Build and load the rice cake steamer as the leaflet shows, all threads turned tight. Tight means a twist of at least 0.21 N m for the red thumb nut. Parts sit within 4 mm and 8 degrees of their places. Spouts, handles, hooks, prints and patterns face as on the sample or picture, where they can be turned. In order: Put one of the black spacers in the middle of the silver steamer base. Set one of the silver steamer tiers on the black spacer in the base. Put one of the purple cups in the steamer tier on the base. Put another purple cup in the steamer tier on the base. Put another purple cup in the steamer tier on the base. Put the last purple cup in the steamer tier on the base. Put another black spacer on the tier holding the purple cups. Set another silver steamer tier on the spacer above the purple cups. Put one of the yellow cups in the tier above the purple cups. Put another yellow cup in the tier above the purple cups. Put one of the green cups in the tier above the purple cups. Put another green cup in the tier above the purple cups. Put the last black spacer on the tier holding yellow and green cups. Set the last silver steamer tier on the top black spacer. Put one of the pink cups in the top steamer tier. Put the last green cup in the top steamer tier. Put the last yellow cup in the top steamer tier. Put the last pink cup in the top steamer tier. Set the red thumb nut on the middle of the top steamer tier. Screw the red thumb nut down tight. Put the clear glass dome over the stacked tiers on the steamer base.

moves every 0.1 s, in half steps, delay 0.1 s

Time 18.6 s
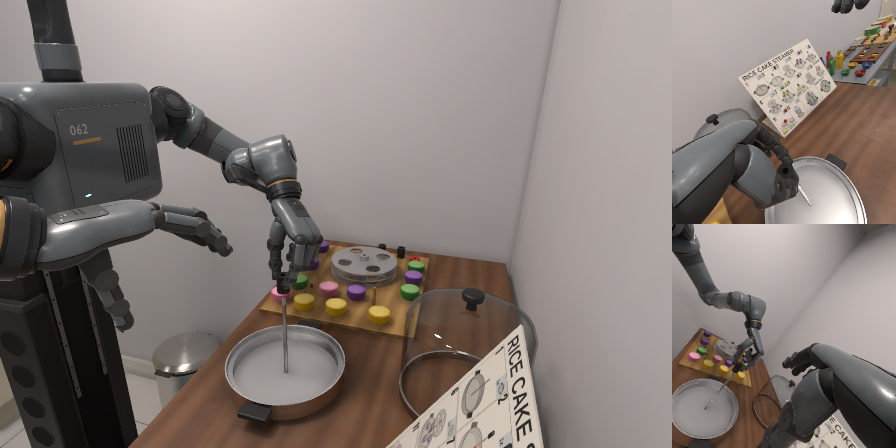C521 R455557350535587536560450562096t517487622i529606623m506607625r482607621e355577335 L479588407478596483426495567008t517471624i525437625m506456567r487459559e456568519

L498510499
L498510499501500498500
L498510499
L498510499
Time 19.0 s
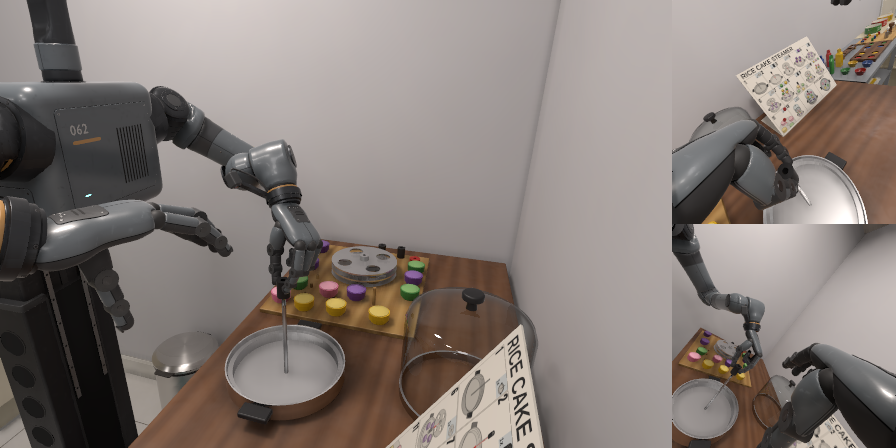C521 R455557350535587536560450562096t517487622i529606623m506607625r482607621e355577335 L479590407478596483426495567008t517471624i525437625m506456567r487459559e456569519

L500512500
L500512500
L500508500
L500504500
